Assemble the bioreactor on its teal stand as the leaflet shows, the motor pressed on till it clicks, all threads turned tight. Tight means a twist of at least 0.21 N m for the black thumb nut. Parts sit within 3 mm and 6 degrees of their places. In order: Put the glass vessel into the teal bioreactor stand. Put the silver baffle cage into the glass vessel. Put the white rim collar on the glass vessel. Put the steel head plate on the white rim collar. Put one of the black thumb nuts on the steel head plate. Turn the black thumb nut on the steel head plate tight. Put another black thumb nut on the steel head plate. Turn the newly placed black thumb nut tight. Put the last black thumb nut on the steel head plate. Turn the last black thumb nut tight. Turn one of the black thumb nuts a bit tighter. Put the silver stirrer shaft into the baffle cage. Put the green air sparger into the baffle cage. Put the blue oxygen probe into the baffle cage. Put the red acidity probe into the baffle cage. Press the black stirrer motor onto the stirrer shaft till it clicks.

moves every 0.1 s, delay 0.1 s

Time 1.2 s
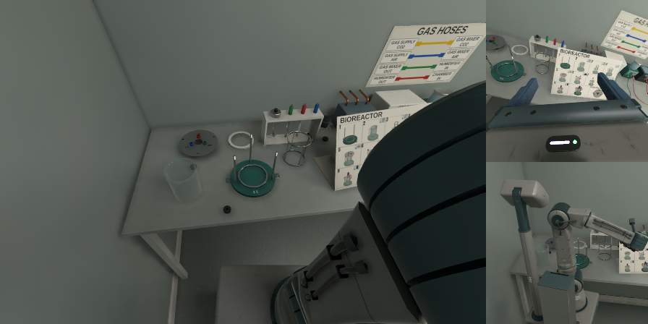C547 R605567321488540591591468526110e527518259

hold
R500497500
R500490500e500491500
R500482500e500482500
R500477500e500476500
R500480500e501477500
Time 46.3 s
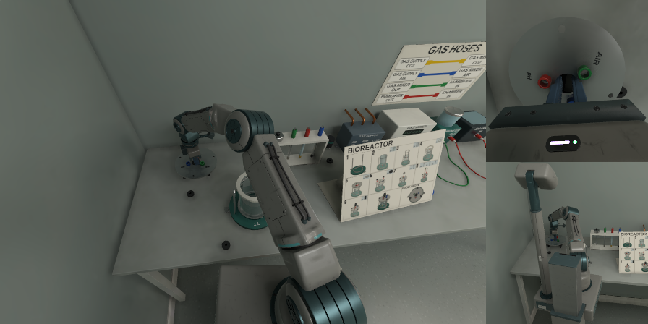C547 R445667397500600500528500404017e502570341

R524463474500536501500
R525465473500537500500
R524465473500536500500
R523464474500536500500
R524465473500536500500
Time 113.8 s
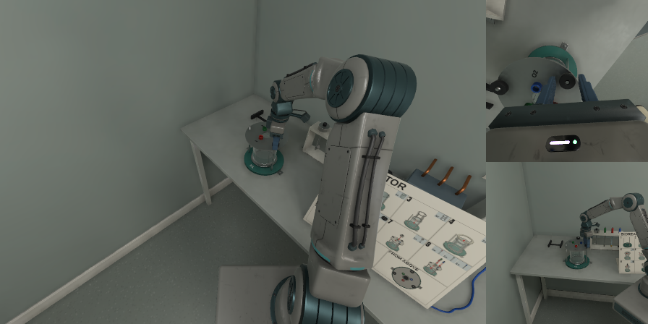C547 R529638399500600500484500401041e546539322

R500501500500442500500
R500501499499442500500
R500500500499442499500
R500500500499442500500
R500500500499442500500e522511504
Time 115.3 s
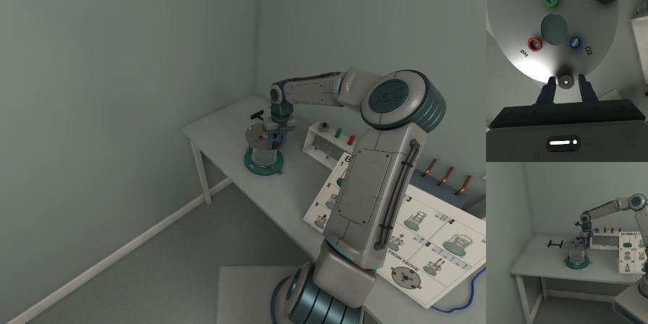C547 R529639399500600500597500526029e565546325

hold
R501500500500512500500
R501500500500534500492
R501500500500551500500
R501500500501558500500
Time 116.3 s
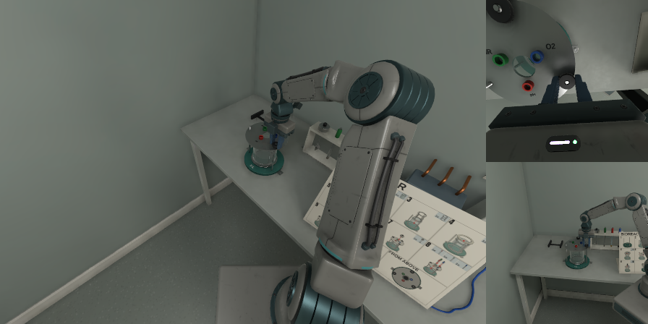C547 R529639398500600499552500414028e553541323

R502499500501559500500
R502499500501559499500
R502499500501558499500
R502498500502558499500
R502498500502558499500
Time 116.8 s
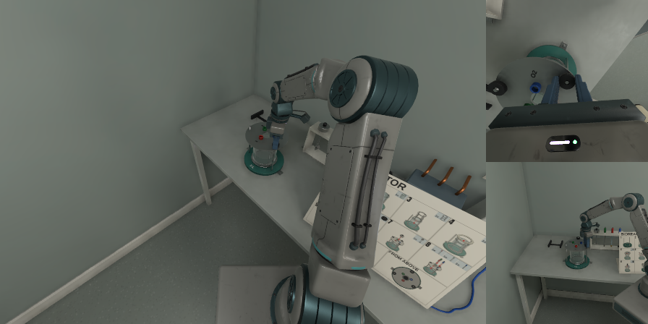C547 R529639398499600499456499410028e545538322

R502498500501559499500
R502498500501559500500
R502498500501558499500
R502498500501558499500
R502498500501558500500
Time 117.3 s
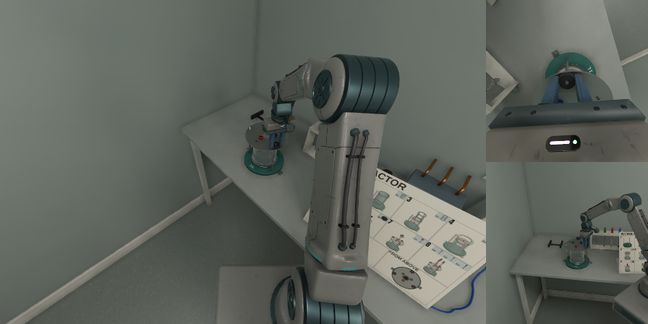C547 R529639398500600499401499489028e537537321

R502498500501559500500
R502498500501558500500
R502498500501558500500e488499499
R502498500501558500500
R502498500501559500500
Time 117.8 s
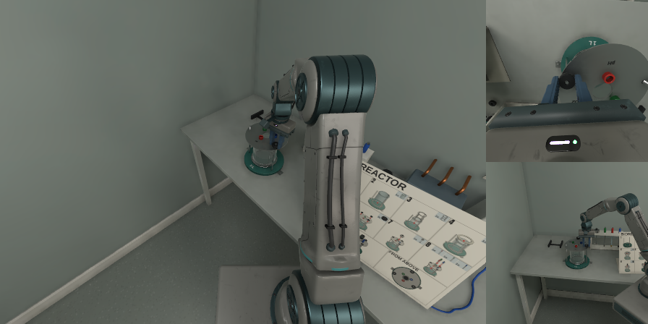C547 R529640398500600500430500571028e531537321

R502497500501559500500
R502497500501558500500
R502497500501558500500
R502497500501558500500
R502497500501559500500
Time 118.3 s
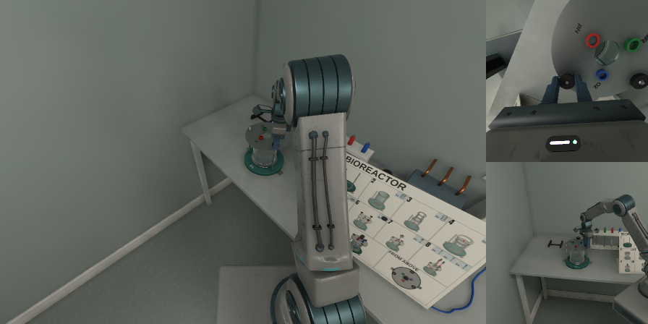C547 R529640398499600500532501595028e522538320

R502497500500559499500
R502497500500558499500
R502497500501558500500
R502497500501551500500
R502497499500539500500
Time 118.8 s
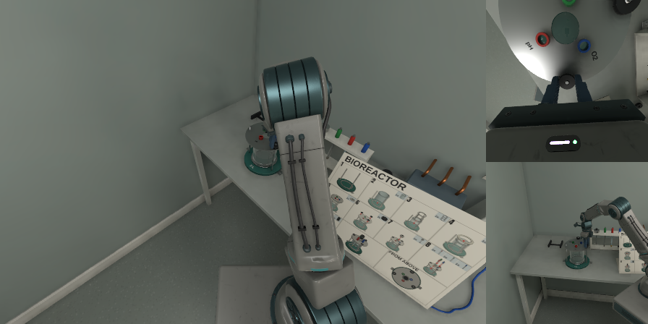C547 R529640398499600500597501524028e514540321

R502497499500523500500
R502497499500510499500
hold
R502497500500500500500
hold
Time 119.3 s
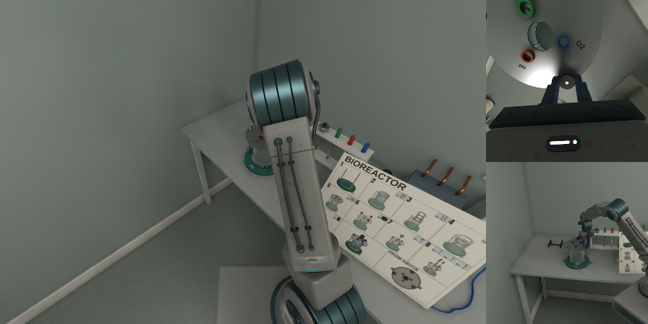C547 R529640398500600500600500495028e512541321

hold
R502497500500500500513
hold
hold
hold
R498500500500495499500
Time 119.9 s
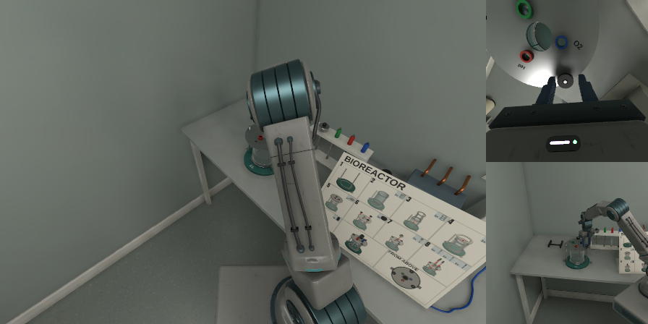C547 R529639399500600500600500495041e512541321

R499500499500477499500
R499500499500457500500
R501500500500445500500
R501500500500442500500
R500500500500441500500
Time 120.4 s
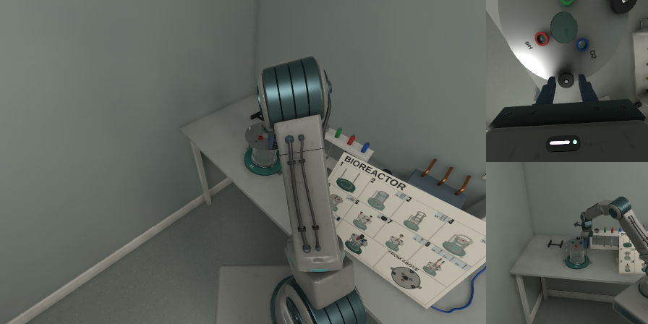C547 R529639398500600500580500560041e518539320

R500500500500441500500
R500500500499442499500
R500500500499442499500
R500500500500442500500
R501500500500442500500
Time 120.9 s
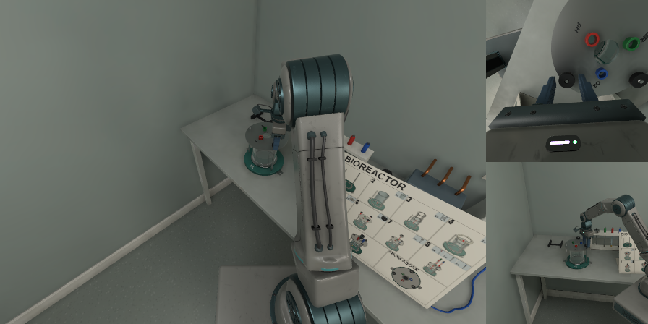C547 R529639399500600500492500600041e526537320

R501500499500442500500
R500500500499442499500
R500500500499442499500
R500500500499442500500
R500500500499442500500
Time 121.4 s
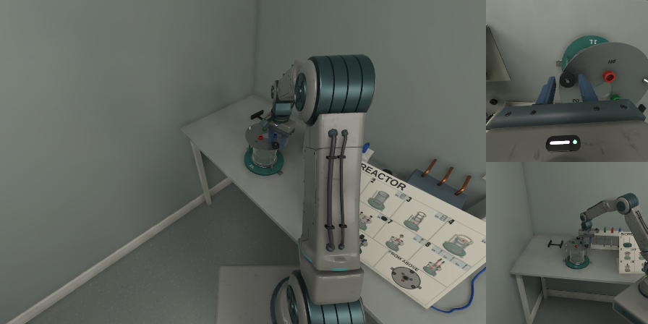C547 R529639398500600500412500547041e533537321

R500500500500442500500
R500500500500442500500
R500500500499442500500
R500500500499442499500
R500501500499442500500
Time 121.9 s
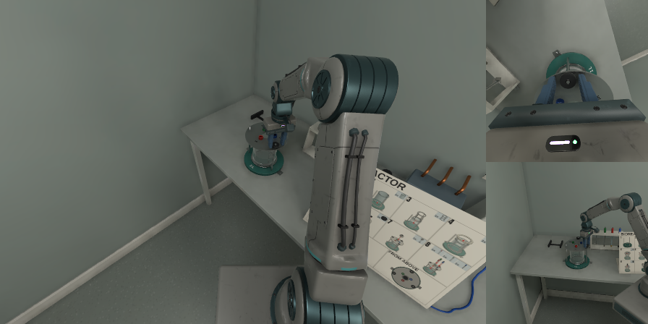C547 R529639399500600500408500460041e538537321

R500500499500442500500
R501500500500442500500
R500500500500442499500
R500501500499442499500
R500501500499442500500
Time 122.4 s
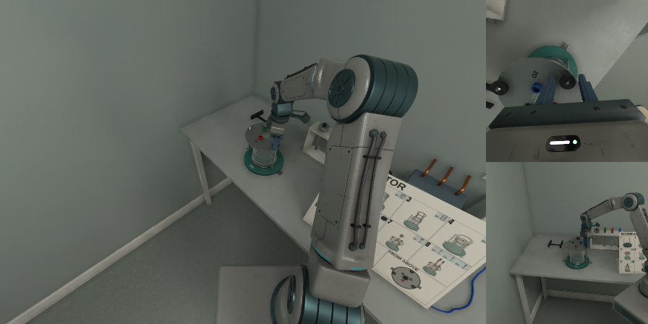C547 R529639398500600500494500400041e547539322

R500500500499442500500
R500500500499442500500
R500500500499442499500
R500501500499442500500e520508503
R500500500500442500500
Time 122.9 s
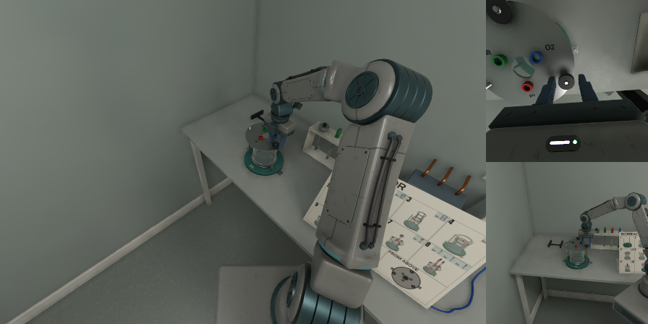C547 R529639398500600500581500441041e556542323

R500500500499442500500
R500500500499444500500
R499501500499455500500
R500500500500469500500
R500500500500484500500
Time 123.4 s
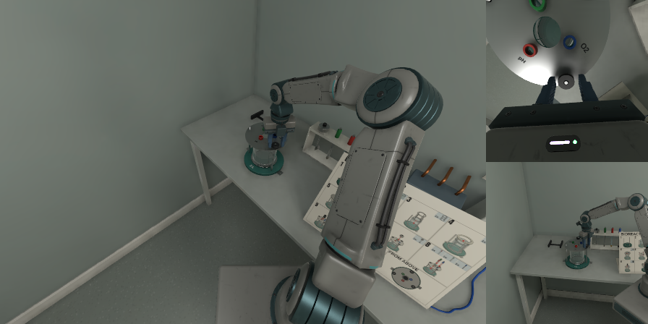C547 R529639398500600500598500520041e563546325

hold
hold
R500500500500500500481
hold
hold
